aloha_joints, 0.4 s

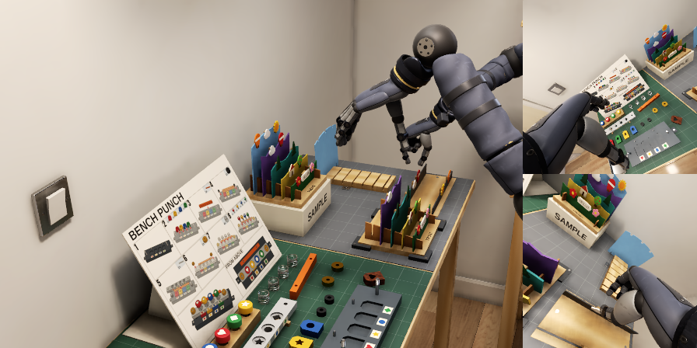R joints 54 46 -83 122 22 -78 80, 471 -140 128, 1 0 -100, 100 1 1, 10, tips 15 30 124, 15 65 126, 7 44 74, -10 40 66, -21 39 60. L joints 3 73 39 118 79 -100 17, 404 459 432, 0 0 -100, -100 0 0, 96, tips 15 12 123, 21 -106 124, 4 -106 125, -13 -107 122, -28 -104 102. Torso joints 812. Base. Camera 50 1599 929, 42 -80 -43, -89 -45 -4
[0.058, 1.271, 0.675, 2.060, 1.381, -1.743, 0.295, 1.00, 0.015, 0.012, 0.123, 0.021, -0.106, 0.124, 0.004, -0.106, 0.125, -0.013, -0.107, 0.122, -0.028, -0.104, 0.102, 0.937, 0.805, -1.444, 2.122, 0.379, -1.362, 1.388, 0.10, 0.015, 0.030, 0.124, 0.015, 0.065, 0.126, 0.007, 0.044, 0.074, -0.010, 0.040, 0.066, -0.021, 0.039, 0.060, 0.812, 0.000, 0.000, 0.000]

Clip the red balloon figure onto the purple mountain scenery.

[0.056, 1.269, 0.675, 2.059, 1.378, -1.742, 0.292, 1.00, 0.015, 0.012, 0.123, 0.021, -0.106, 0.124, 0.004, -0.106, 0.125, -0.013, -0.107, 0.122, -0.028, -0.104, 0.102, 0.880, 0.962, -1.459, 2.088, 0.350, -1.164, 1.353, 0.10, 0.015, 0.030, 0.124, 0.015, 0.065, 0.126, 0.006, 0.044, 0.074, -0.010, 0.040, 0.065, -0.021, 0.039, 0.059, 0.812, 0.000, 0.000, 0.000]
